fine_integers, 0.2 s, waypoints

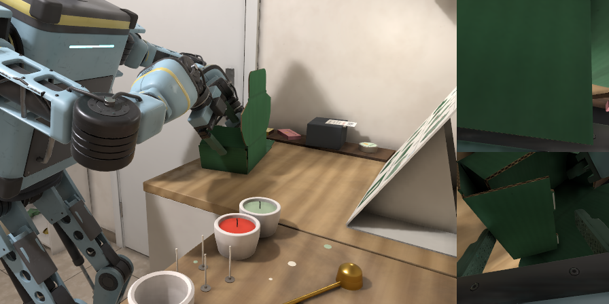R 454 114 950, 42 50 -76, 8 81 58, 102. L 508 286 872, 63 -5 -77, 8 100 0, 2. Base. Camera 678 -758 1185, -24 92 -30, 97 25 1
45384,11422,94996,2918,26111,8110,10235,50848,28564,87193,971,24522,-315,249,0,0,0

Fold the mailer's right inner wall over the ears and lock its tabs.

45830,11784,94768,3051,25704,8290,8035,50681,28243,86007,1052,24630,-414,0,5,4,3
